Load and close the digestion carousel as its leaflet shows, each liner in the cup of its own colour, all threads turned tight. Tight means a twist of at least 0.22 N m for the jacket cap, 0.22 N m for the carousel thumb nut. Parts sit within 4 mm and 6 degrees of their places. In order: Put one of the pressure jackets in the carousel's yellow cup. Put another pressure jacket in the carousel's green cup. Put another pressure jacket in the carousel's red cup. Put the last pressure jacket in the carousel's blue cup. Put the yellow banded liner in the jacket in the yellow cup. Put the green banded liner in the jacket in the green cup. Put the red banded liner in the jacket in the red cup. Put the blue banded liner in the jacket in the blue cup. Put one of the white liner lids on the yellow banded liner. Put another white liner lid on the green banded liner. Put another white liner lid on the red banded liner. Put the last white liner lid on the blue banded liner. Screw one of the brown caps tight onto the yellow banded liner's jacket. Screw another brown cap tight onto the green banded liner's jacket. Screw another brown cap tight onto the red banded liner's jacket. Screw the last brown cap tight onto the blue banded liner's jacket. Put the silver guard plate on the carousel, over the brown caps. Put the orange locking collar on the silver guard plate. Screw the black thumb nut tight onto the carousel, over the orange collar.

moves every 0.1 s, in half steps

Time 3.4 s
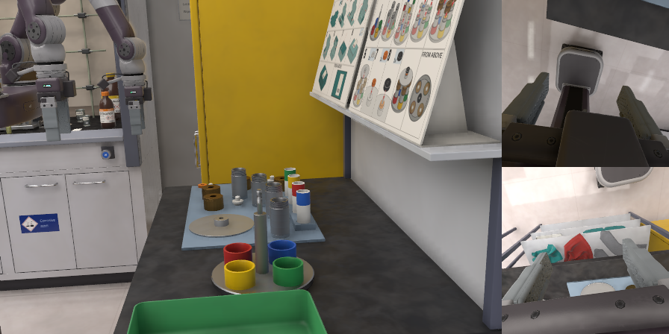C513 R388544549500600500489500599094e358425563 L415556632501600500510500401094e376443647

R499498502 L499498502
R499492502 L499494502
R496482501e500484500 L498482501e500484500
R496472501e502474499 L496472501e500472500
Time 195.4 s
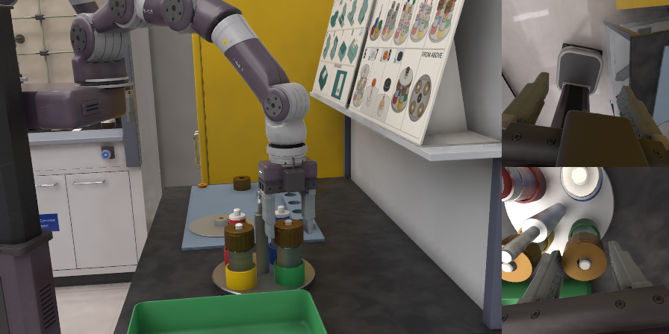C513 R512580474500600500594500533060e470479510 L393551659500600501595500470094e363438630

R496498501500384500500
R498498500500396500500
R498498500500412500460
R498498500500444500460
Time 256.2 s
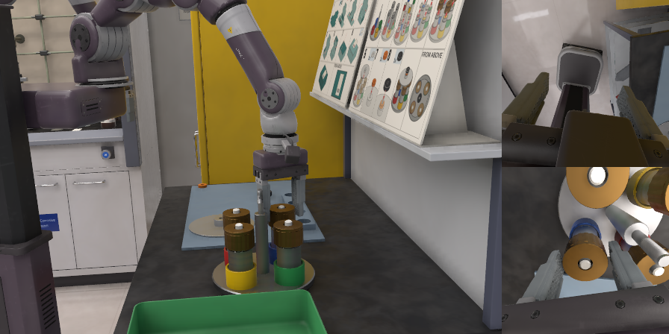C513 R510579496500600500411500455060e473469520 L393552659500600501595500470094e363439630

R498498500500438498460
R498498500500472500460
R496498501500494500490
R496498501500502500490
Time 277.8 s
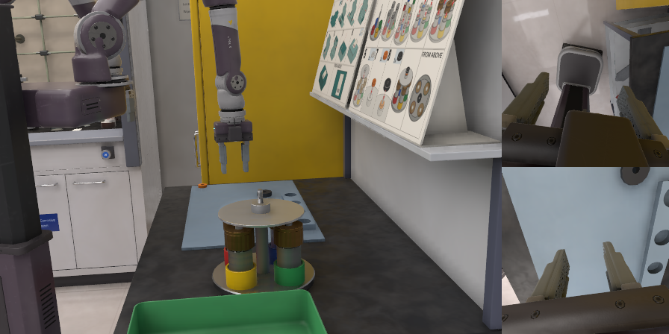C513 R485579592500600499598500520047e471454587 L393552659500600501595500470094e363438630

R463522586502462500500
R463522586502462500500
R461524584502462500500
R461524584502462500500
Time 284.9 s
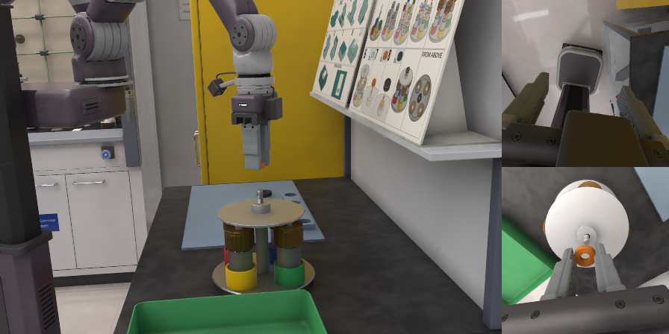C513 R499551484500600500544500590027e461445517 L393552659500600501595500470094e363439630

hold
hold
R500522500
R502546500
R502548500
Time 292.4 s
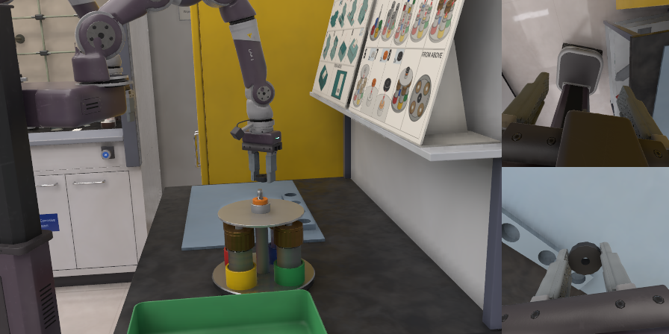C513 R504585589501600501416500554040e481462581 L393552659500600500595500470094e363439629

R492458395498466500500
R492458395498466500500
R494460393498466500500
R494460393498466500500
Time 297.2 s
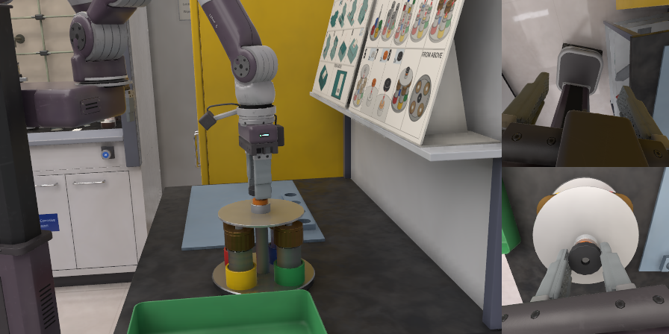C513 R500564484500600500487500599040e465455514 L393551659500600501595500470094e363439629

R498502502500616502500
R498502502500616500500
R498502502500616500500
R498502502500616500500
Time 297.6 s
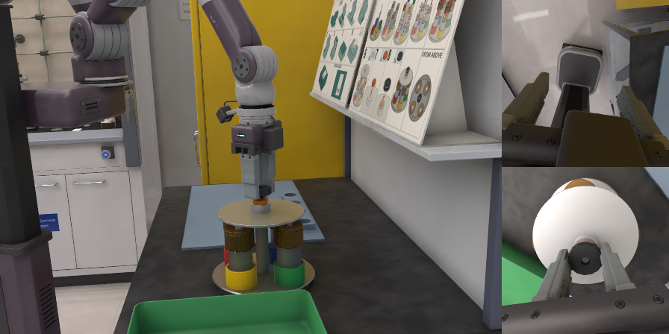C513 R500564485500600500567499574040e465455514 L393551659500600501595500470094e363439629

R500502502498616500500
R500502502500616502500
R500502502500616502500
R500502502500616502500
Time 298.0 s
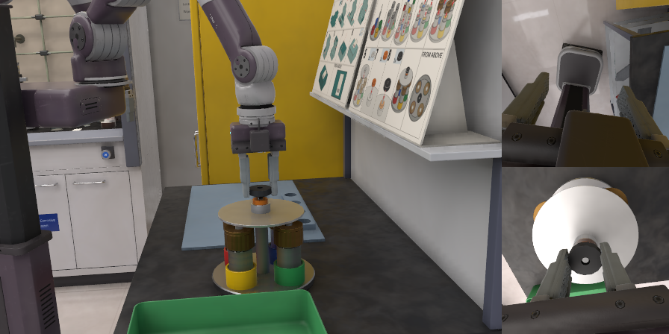C513 R500564485501600500600499497040e465455514 L393551659501600501595500470094e363439629

R500502502500616502500
R500502502500616502500
R500502502500616502500
R500502500500616502500
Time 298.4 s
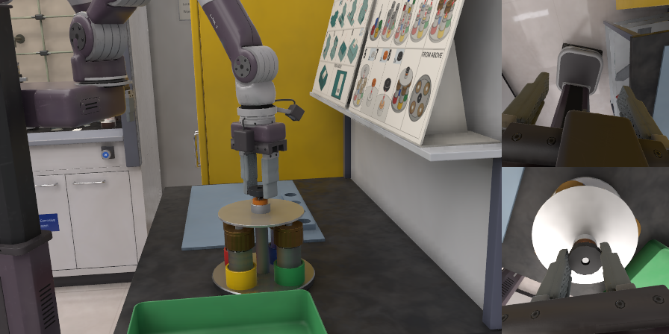C513 R500564485500600500562500422039e465455515 L393551659500600501595500470094e363439629

R500502500500616502500
R500502500500616500500
R500502500500614500500
R500502500500602500500
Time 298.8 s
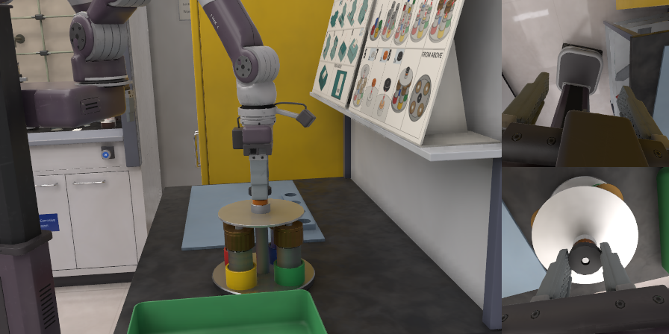C513 R500564484500600500483500401039e465455515 L393551659500600501595500470094e363439629

R500502500500584500500
R500502500500548500500
R500502500500518500500
hold
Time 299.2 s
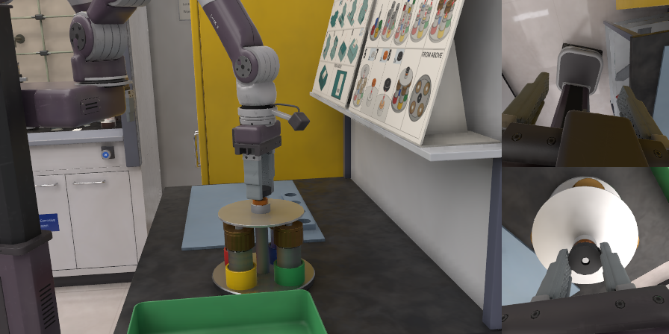C513 R500564484500600500454500411039e465456514 L393552659500600501595500470094e363439629

hold
R498498500
hold
hold
hold
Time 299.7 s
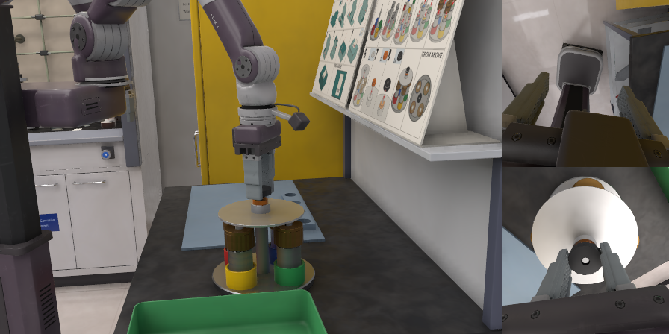C513 R500564484500600500454500411039e465455514 L393551659500600501595500470094e363439629

R500498500500500500510
R500498500500500500509
R498498500500498500500
R496498501500472500500
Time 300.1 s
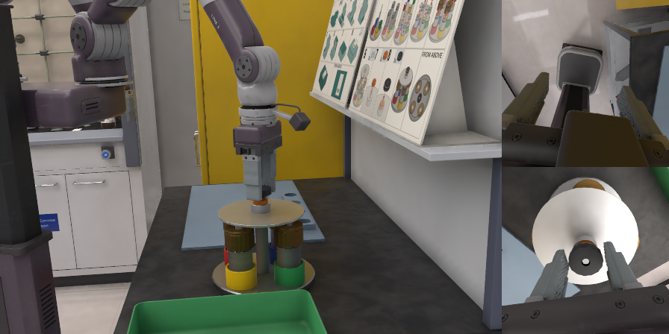C513 R500564484500600500454500411048e465455514 L393551659500600501595500470094e363439630

R497498503500440500500
R497498503500412500500
R497498503502394498500
R498498500502388498500
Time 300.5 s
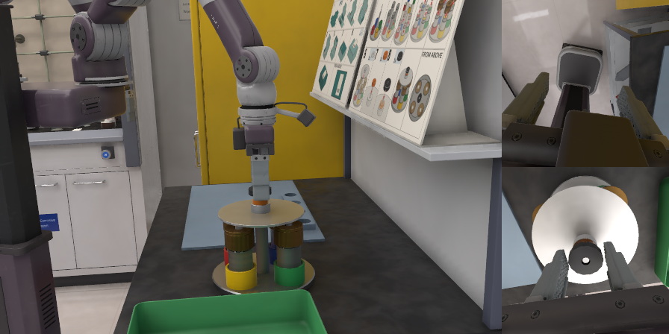C513 R500564485500600500514500401048e465455515 L393551659500600501595500470094e363439630

R498498500500386500500
R498498500500386500500
R498498500502386500500
R498498500502384500500
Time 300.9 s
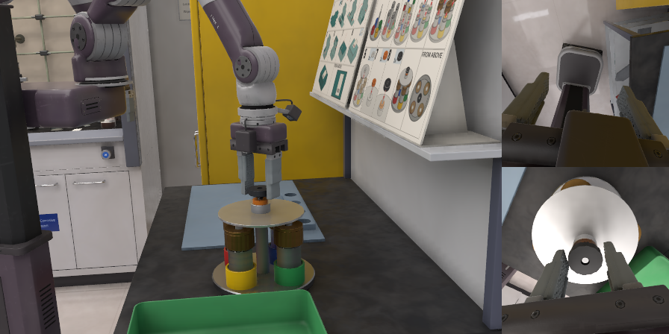C513 R500564484500600500584500445048e465455515 L393551659500600501595500470094e363439630

R498498500500384498500
R498498500500386498500
R498498500500386500500
R498498500500386500500
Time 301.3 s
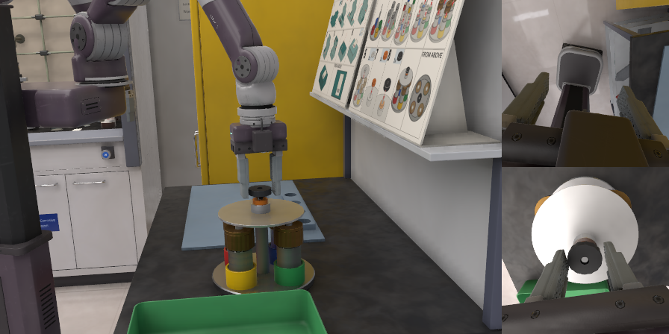C513 R500564484500600500596500529048e465455515 L393551659500600501595500470094e363439630

R498498500502384500500
R498498500502386500500
R498498500500386500500
R496498501500386500500
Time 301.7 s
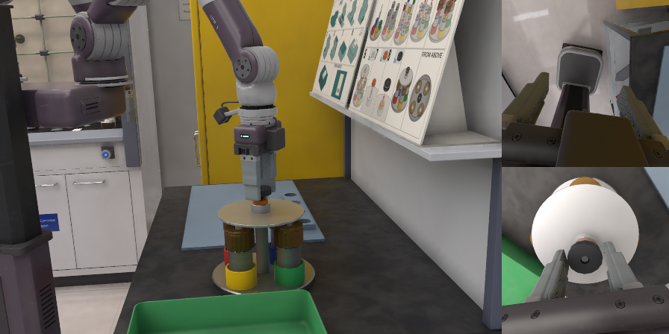C513 R500564484500600500540500591048e465456515 L393551659500600501595500470094e363439630

R497498503500384500500
R498498502500386500500
R498498500500386498500
R498498500500386498500
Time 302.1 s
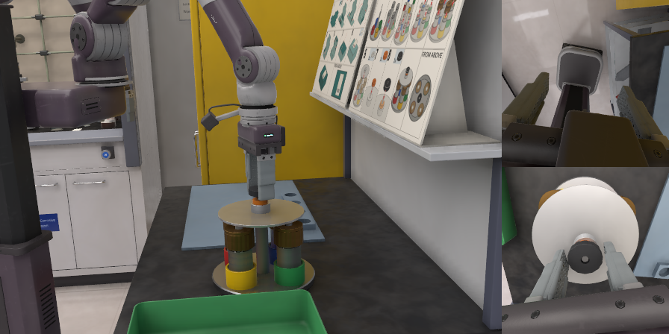C513 R500564484500600500456500590048e464455515 L393552659500600501595500470094e363439630

R498498500500386500500
R498498500500384500500
R498498500502384500500
R498498500500386500500
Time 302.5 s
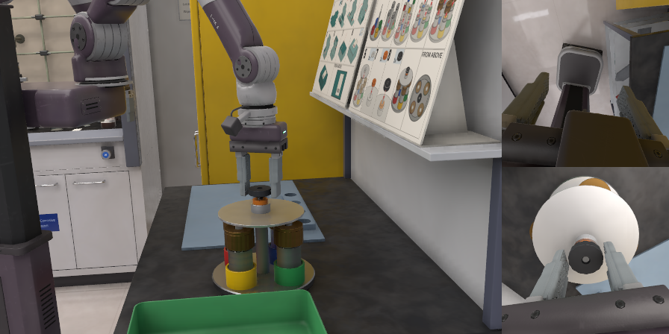C513 R500564484500600500403500525048e464456515 L393551659500600501595500470094e363439630

R498498500500388498500
R498498500502398498500
R498498500500412500460
R498498500500444500460
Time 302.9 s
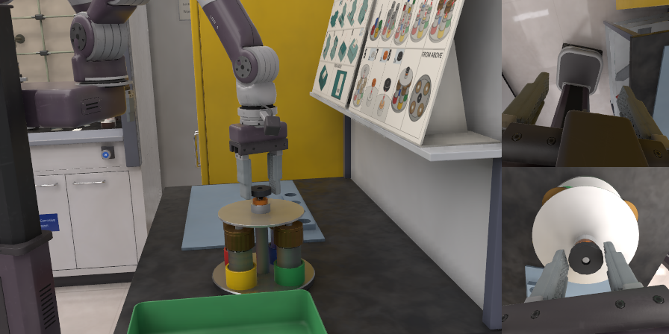C513 R500564484500600500413500451040e464456515 L393551659500600501595500470094e363439630

R498498502500480498460
hold
R498498502500502500500
R498498502500528500500
